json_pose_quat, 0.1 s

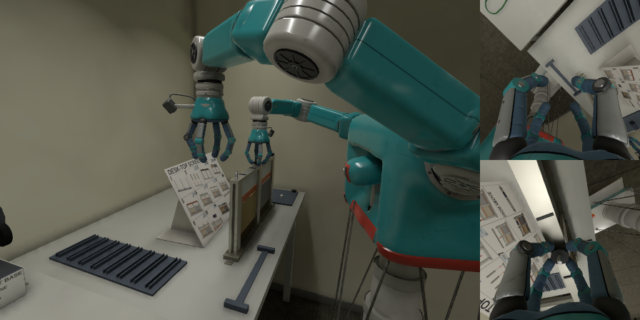R 430 -279 277, 0 0 -100, -27 96 0, 30, tips 0 -21 122, 21 0 123, 0 22 123, -21 0 123. L 499 152 373, 0 0 -100, 99 -11 0, 50, tips 0 32 123, 32 0 123, 0 -32 123, -32 0 123. Base. Camera 335 708 477, 16 -97 -19, -98 -17 3
{"right": {"position": [0.430, -0.279, 0.277], "rotation": [0.002, -0.136, 0.991, 0.000], "gripper": 0.030, "thumb": [0.000, -0.021, 0.122], "index": [0.021, 0.000, 0.123], "middle": [0.000, 0.022, 0.123], "ring": [-0.021, 0.000, 0.123]}, "left": {"position": [0.499, 0.152, 0.373], "rotation": [0.001, -0.744, -0.668, 0.001], "gripper": 0.050, "thumb": [0.000, 0.032, 0.123], "index": [0.032, 0.000, 0.123], "middle": [0.000, -0.032, 0.123], "ring": [-0.032, 0.000, 0.123]}, "base": [0.000, 0.000, 0.000]}

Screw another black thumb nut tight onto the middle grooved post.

{"right": {"rotation": [0.003, -0.360, 0.933, -0.001], "gripper": 0.037, "thumb": [0.000, -0.024, 0.122], "index": [0.025, 0.000, 0.123], "middle": [0.000, 0.025, 0.123], "ring": [-0.025, 0.000, 0.123]}, "left": {"thumb": [0.000, 0.031, 0.123]}}
